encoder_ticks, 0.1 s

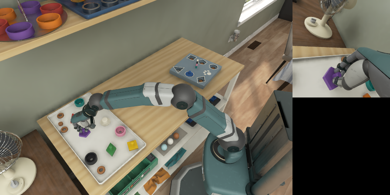R joints -4 40 69 34 0, 765 68 84, 1 0 -100, 100 7 1, 8, tips 15 32 124, 24 55 126, 7 55 125. Torso joints 492. Base. Camera 315 545 898, 17 -67 -72, -97 -22 -2
1999,2500,2838,2429,2049,8,15,32,124,24,55,126,7,55,125,492,0,0,2048

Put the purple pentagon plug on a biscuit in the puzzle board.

2037,2423,2938,2406,2045,0,16,41,122,23,51,124,7,51,124,492,0,0,2048
